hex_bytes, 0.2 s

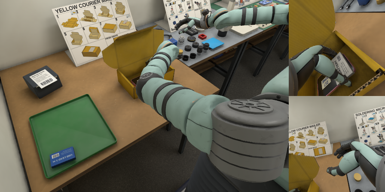R 175 462 912, -83 53 -18, -21 0 98, 40, tips 12 13 104, 18 65 106, 3 66 105. L 53 612 755, 0 100 0, 56 0 -83, 81, tips 13 8 104, 18 -87 105, 3 -87 105. Base. Camera 647, 0 72 69, 100 0 0

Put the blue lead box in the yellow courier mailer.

80080080080080080082B8008008008008008008008008007E68146467FB7308000008008008007FA813801800800800800800800
